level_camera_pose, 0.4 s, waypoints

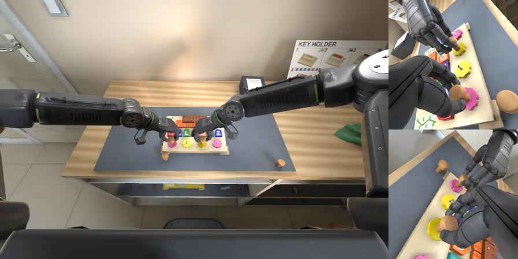R 34 504 316, 1 100 1, -100 1 8, 21, tips 13 22 104, 21 56 105, 5 56 105, -8 34 52, -17 33 47. L -96 504 317, -1 100 1, -95 -1 -31, 21, tips 13 -24 104, 20 -58 105, 5 -56 105, -8 -33 50, -18 -33 46. Base. Head 0 54. Camera 570, 0 81 59, 100 0 0
R509626329501600501400501508021t500500500i500500500m500500500r500500500l500500500 L476626329499600501405499469021t500500500i500500500m500500500r500500500l500500500 B500500500 E500500

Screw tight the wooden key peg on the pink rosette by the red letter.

R508626329501600500411501546006t501511497i499493498m500493497r500500498l500500498 L476626329500600500401500510006t501490497i499505499m500509497r500500499l500500498
